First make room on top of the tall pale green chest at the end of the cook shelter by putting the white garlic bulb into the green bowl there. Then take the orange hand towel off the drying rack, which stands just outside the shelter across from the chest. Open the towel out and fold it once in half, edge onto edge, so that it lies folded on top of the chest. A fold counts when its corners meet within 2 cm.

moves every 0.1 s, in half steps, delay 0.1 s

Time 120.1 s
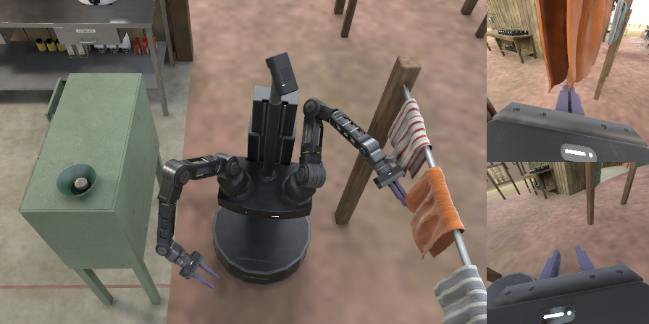C553 R471926408578547459453499412036e434826484 L665845457550534420413519454003e585838581

hold
L496496500
L489494499
L480492499
L471488499502500501500
L460486495502500505500
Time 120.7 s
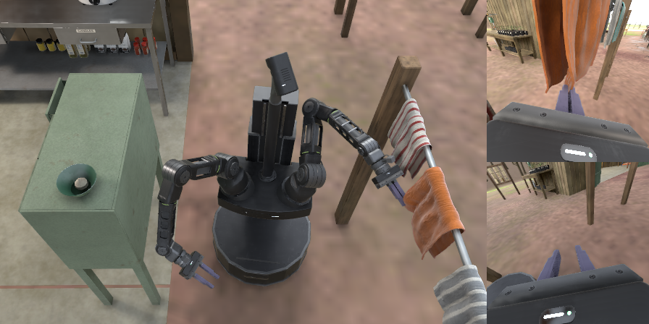C553 R471926408578547459453499412036e434826484 L662844457550534420413519454003e583837581

L448484487502502510500
L437484478504504515500e504492496
L428484470505506521500
L421486465507508526500
L418488459507508530500
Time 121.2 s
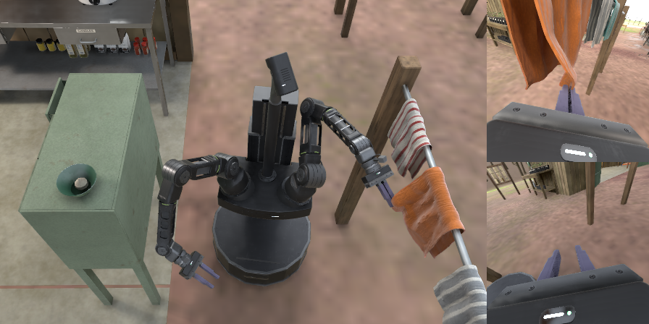C553 R471927408578547459453499412036e434826484 L646839452545542421411511456003e581835579

L416488453508508533500
L414488452509510536500
L412488452509510536500
L412488452507510535500
L412488452507510535500
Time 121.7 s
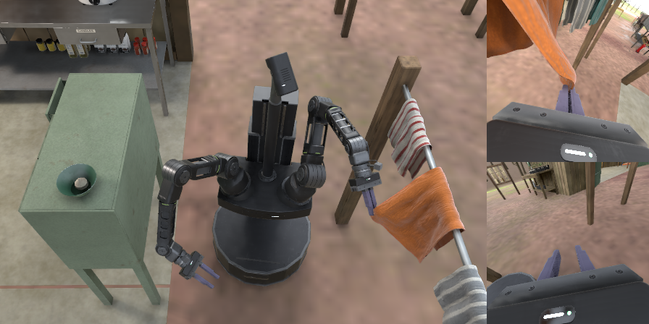C553 R471926408578547459453499412036e434826484 L623836440523559423409486462003e588822570

L412488453509510536500
L412488453509508536500
L413486454509508536500
L413484454507510535500
L413484454507510535500
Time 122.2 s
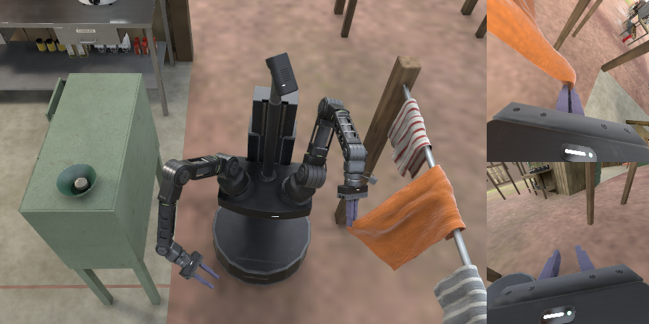C553 R471927408578547459453499412036e434826484 L598833426496569428415460466003e596811556

L413484454507508535500
L412484456507508535500
L412482456506508537500
L413480454508508538500
L413480454509508536500
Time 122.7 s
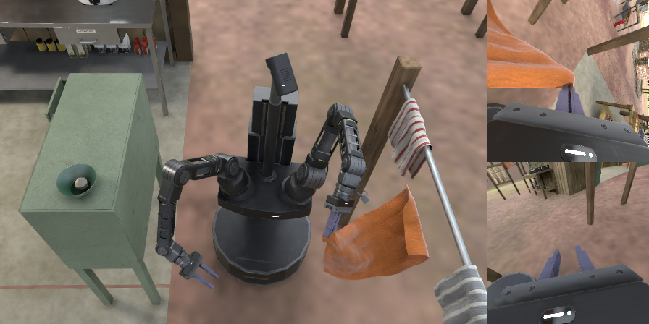C553 R471927408578547459453499412036e434826484 L573829413467569436430437468003e601804538

L414480457507508535500
L413478459504508536500
L414478457506508537500
L415478455507508535500
L415478455507508535500
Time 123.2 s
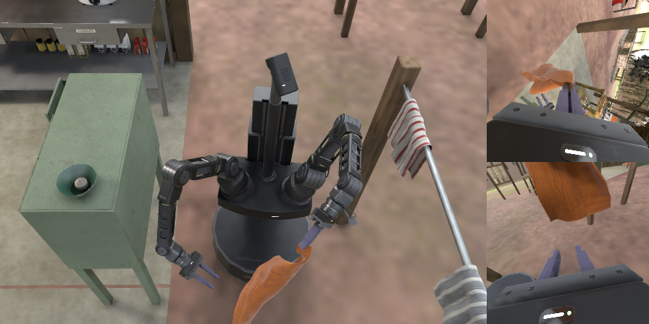C553 R471927408578547459453499412036e434826484 L548823400441559445452419466003e604800519

L417478456508506538500
L419476457508506538500
L419476457507508535500
L419476457507508535500
L424478460505506534500
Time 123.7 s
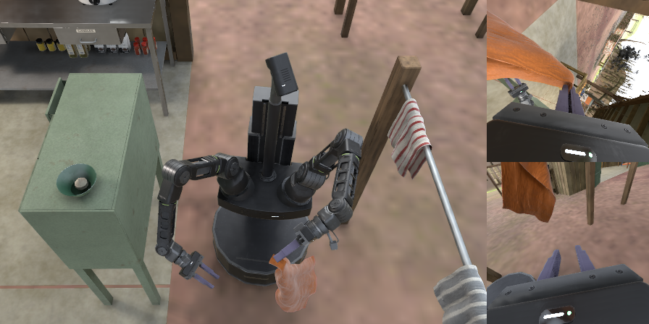C553 R471927408578547459453499412036e434826484 L524818387420540455477411460003e601800499

L435480465505504530500
L447482471505504525500
L457484478504504520500
L471488486502502514500
L482492491502500510500
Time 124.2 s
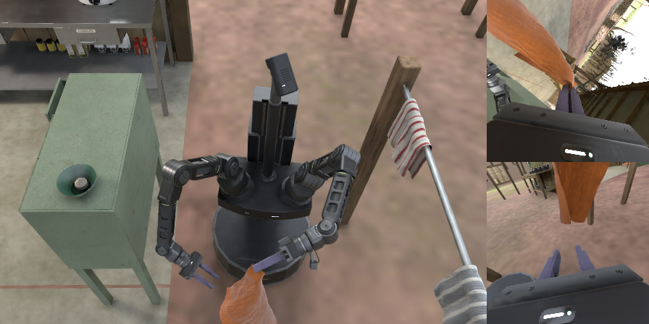C553 R471927408578547459453499412036e434826484 L506813377410522462498411455003e597803483

L493496496
L499498502499500502500
hold
hold
hold
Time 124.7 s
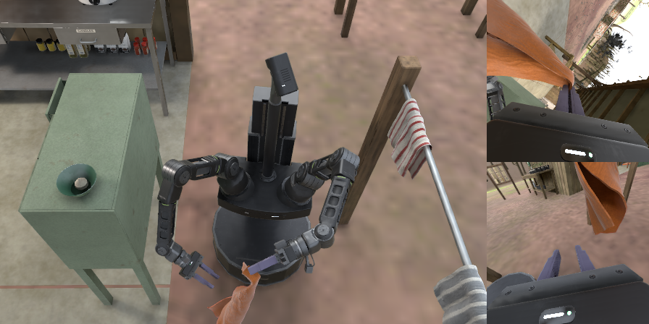C553 R471927408578547459453499412036e434826484 L504812376409518462501411455003e596804481

hold
L503496504
hold
hold
hold
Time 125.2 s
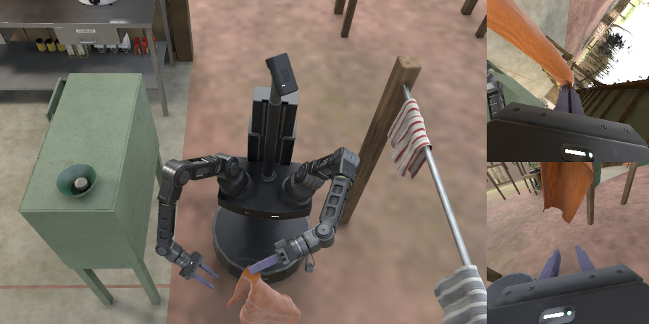C553 R471927408578547459453499412036e434826484 L504812376409518462501411455003e596804481

hold
hold
L501494503
R502490501e499492497 L501488503e498490499
R502478501e499482497 L502480501e498480499
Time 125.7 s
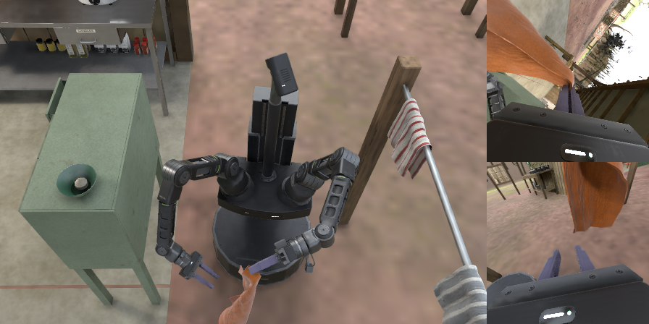C553 R471927408578547459453499412036e434826484 L504812376409518462501411454003e596804481

R499470502e499472497 L503470504e501470498
R499462502e501464498 L503462504e501464498
R502452501e502458501 L502452501e499460497
R502448501e501454503 L502446501e497460496
R501452503e502458501 L501450503e498460499
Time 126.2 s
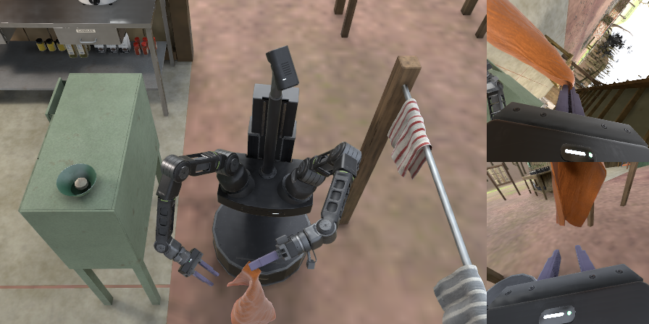C553 R471917408578547459453499412036e434817484 L504803376409518462501411454003e596795481

R501458503e500462500 L501456503e498462499
R500462500e499464497 L501462503e501462498
R500462500e499464497 L501460503e501462498
R501458503e500462500 L502458501e499462497
R501458503e500462500 L501458503e499462497
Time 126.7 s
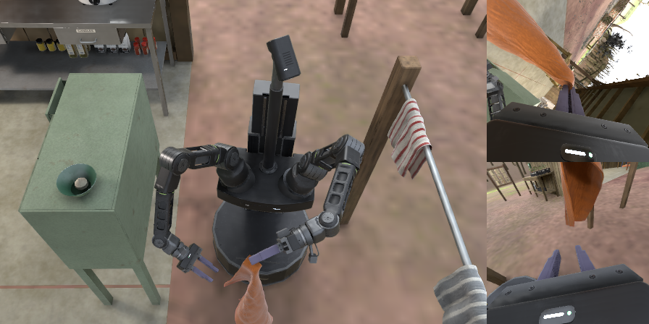C553 R471905408578547459453499412036e434806484 L504791376409518462501411454003e596784481

R501462503e499464497 L501462503e501462498
R502460501e499464497 L501460503e501460498
R502458501e501460498 L501456503e498460499
R501460503e499462497 L504458502e498460499
R501460503e499462497 L503458504e501460498
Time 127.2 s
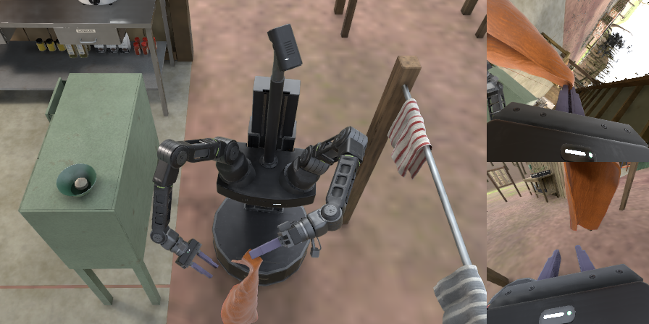C553 R471894408578547459453499412036e434795484 L504780376409518462501411454003e596773481

R500460500e499462497 L501460503e501460498
R500456500e501460498 L502458501e499460497
R501456503e500460500 L501456503e499460497
R501458503e498462499 L501456503e499460497
R501460503e499462497 L501458503e499460497
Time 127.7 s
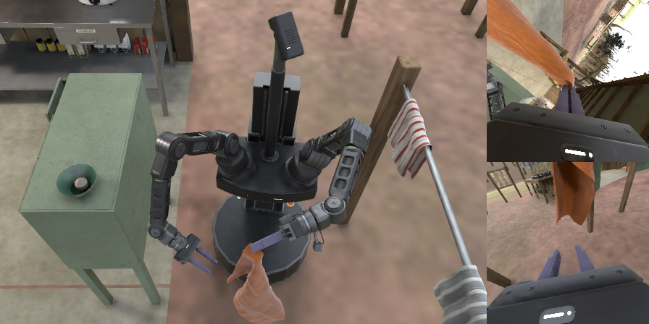C553 R471883408578547459453499412036e434783484 L504768376409518462501411454003e596762481

R502458501e501462498 L501458503e499460497
R502462501e499464497 L503462504e501462498
R501470503e496468494 L503468504e501462498
R501480503e496478494 L502478501e501470498
R502490501 L502490501
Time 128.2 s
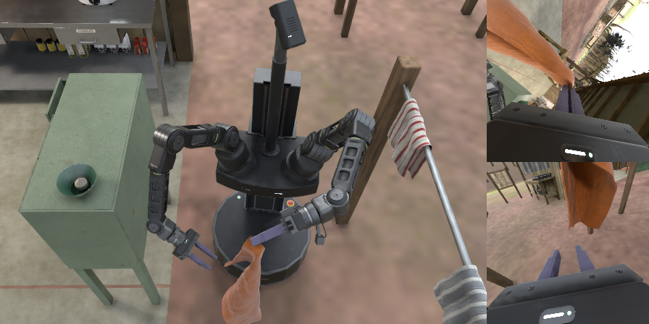C553 R471873408578547459453499411036e434773484 L504758376409518462501411455003e596751481

hold
hold
hold
R501496503
hold
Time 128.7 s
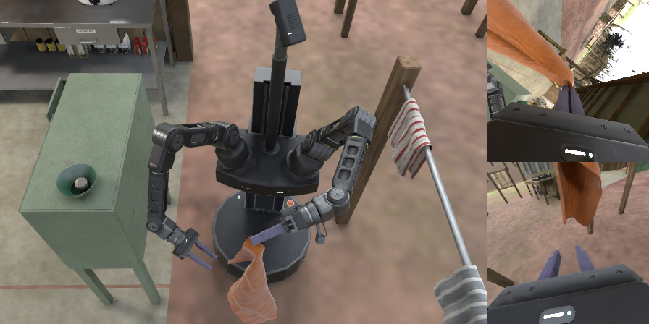C553 R471872408578547459453499412036e434771484 L504757376409518462501411454003e596749481

hold
hold
hold
hold
hold
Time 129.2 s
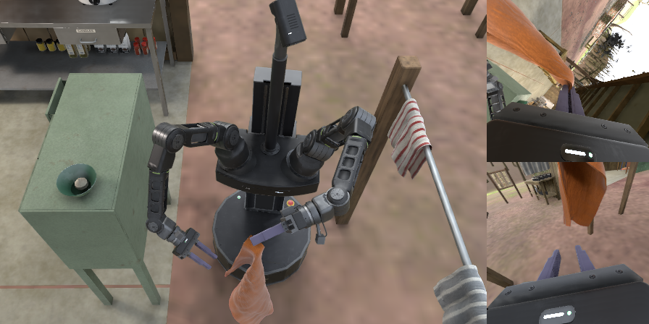C553 R471872408578547459453499412036e434771484 L504757376409518462501411455003e596749481

hold
hold
hold
hold
hold
